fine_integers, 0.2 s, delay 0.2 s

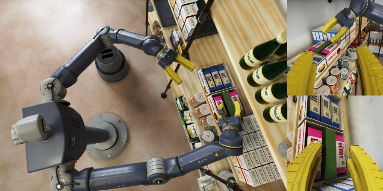R 916 -80 122, 51 66 -56, 79 -10 61, 52. L 734 118 171, 55 -84 -6, -84 -55 0, 79. Camera 454 -116 992, 5 22 -97, 97 -24 0
91627,-8010,12167,-17702,-20815,-14595,5235,73441,11843,17132,16795,-9057,15768,7903

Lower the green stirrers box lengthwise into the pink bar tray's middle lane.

84211,-8019,14359,-17653,-20794,-14604,5139,73433,11826,17144,16800,-9057,15772,7786
